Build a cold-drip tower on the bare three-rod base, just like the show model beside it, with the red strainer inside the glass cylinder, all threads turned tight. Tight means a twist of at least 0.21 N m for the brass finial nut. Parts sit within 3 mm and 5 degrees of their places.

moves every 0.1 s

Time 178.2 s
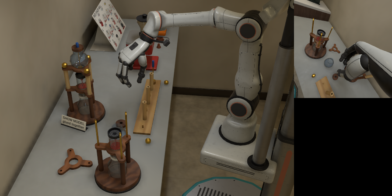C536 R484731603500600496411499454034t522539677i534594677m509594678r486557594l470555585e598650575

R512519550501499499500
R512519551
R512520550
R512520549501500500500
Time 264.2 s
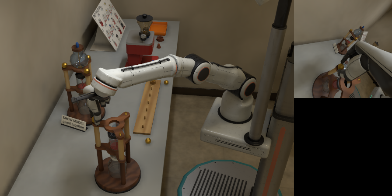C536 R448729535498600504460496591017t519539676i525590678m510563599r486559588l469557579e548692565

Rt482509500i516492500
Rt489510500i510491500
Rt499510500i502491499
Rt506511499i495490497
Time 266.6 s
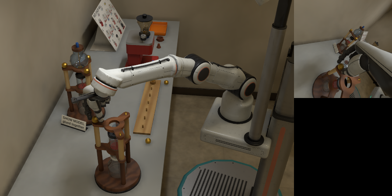C536 R448730535498600504460496591000t503551677i539578678m510563599r486559588l470557580e548692565

Rt510507500i495493498
Rt510506500
Rt511506499i495494498
Rt512506498i494494497
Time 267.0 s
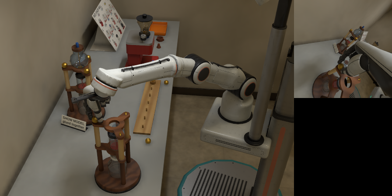C536 R448729535498600504460496591001t506549677i536579678m510563599r486559588l470557580e548691565

Rt513506497i493495496
Rt514508497i493494496
Rt514509497i493493497
Rt513510497i494491497
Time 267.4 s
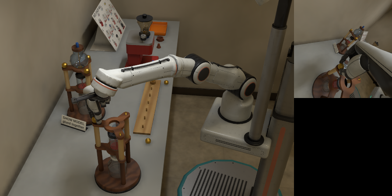C536 R448730535498600504460496591008t515544677i528584678m510563599r486559588l470557580e548691565

Rt511512497
Rt506500500i497501500
Rt504498500i498504500
Rt503496500i499505500
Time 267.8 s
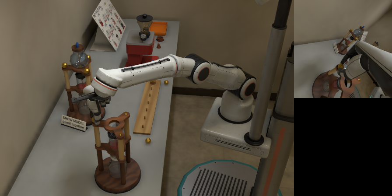C536 R448730535498600504460496591012t521542677i522587678m510563599r486559588l470557580e548691565

Rt497498500i502504500
Rt489500500i509501500
Rt483505500i516495500
Rt483509500i516491500
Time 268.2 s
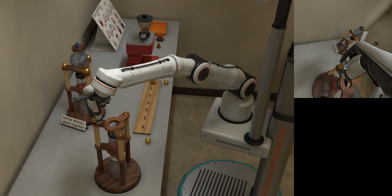C536 R448729535498600504460496591014t511541677i532589678m510563599r486559588l470557580e548692565

Rt491510499i509491499
Rt501510499i500491498
Rt508511499i494489498
Rt509511499i493490498
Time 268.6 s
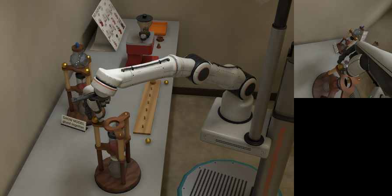C536 R448730535498600504460496591000t504551677i539578677m510563599r486559588l470557580e548692565

Rt510507500i495493498
Rt511506499i496494497
R502500501t512506499i495494497
Rt513506498i494494497
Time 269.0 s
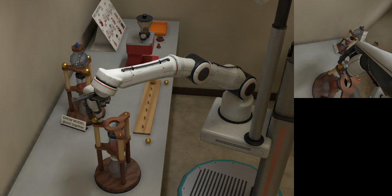C536 R448730535498600504460496591002t507549677i536580678m510563599r486559588l470557580e548691565

Rt514507498i493494497
Rt514508497i492493496
Rt514510497i492492496
Rt513511497i495490497
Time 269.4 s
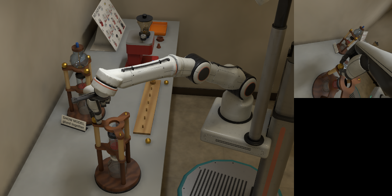C536 R448730535498600504460496591010t516543677i525586678m510563599r486559588l470557580e548691565

hold
Rt504499500i499502500
Rt502496500i499505500
Rt500496499i500504499
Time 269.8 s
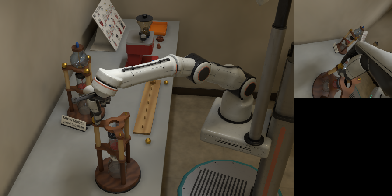C536 R448730535498600504460496591014t521541677i522588678m510563599r486559588l470557580e548691565

Rt494499500i507502500
Rt486503500i514497500
Rt482508500i516492500
Rt487510500i511491500
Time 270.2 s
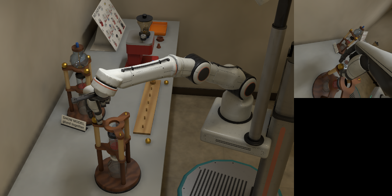C536 R448730535498600504460496591011t508543677i536587678m510563599r486559588l470557580e548691565

Rt496510499i503491499
Rt505511499i496490498
Rt509511499i494489497
Rt510506500i495493498
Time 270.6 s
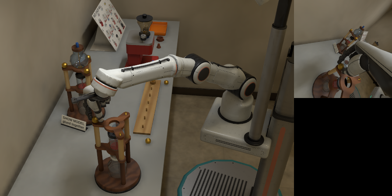C536 R448730535498600504460496591000t504552677i538578678m510563599r486559588l470557580e548691565

Rt510506500
Rt511505499i495494497
Rt512506498i494494497
Rt513506497i493494496
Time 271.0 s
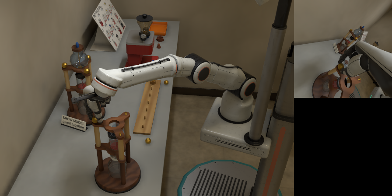C536 R448730535498600504460496591003t508548677i535581678m510563599r486559588l470557580e548691565

Rt513507497i492493496
Rt514509497i493492496
Rt513510497i494491497
hold
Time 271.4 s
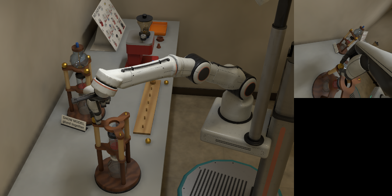C536 R448730535498600504460496591009t518544677i524585678m510563599r486559588l470557580e548691565

Rt506500500i498502500
Rt503497500i499504500
Rt502496500i499505500
Rt496497500i504503500
